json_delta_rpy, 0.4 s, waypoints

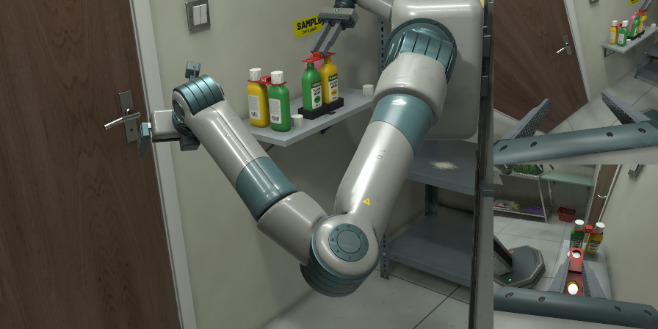R 405 -647 210, 38 67 -64, 87 -49 0, 29. L 542 310 241, 48 -66 -58, -84 -52 -11, 128. Base. Camera 53 1425 682, 27 -88 -38, -96 -26 -9

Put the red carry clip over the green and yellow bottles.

{"right": {"position": {"x": 0.6, "y": 0.3, "z": -7.1}, "rotation": {"roll": -0.6, "pitch": -0.3, "yaw": 0.0}, "grip": 0.00}, "left": {"position": {"x": 0.1, "y": 0.0, "z": 0.0}, "rotation": {"roll": -0.1, "pitch": -0.1, "yaw": 0.0}}, "base": {"forward": 0.0, "left": 0.1, "turn_left": 0.0}}
